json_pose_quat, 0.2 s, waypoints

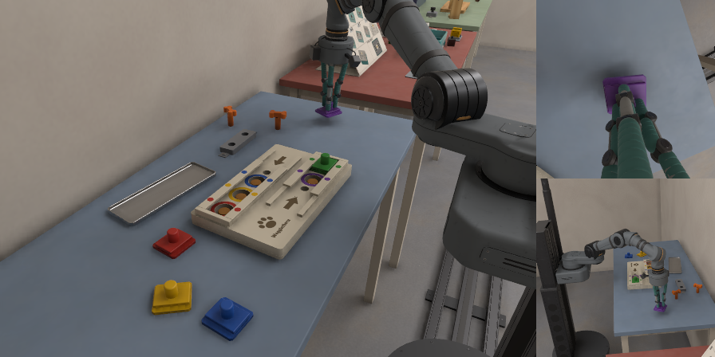R 566 -388 60, 3 -1 -100, 20 -98 2, 20. Base. Camera 161 763 555, 40 -74 -54, -88 -47 0
{"arm": {"position": [0.566, -0.388, 0.060], "rotation": [0.008, 0.995, 0.102, 0.013], "gripper": 0.020}, "base": [0.000, 0.000, 0.000]}

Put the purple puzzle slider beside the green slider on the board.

{"arm": {"position": [0.556, -0.336, 0.080], "rotation": [0.008, 0.993, 0.120, 0.008], "gripper": 0.015}}
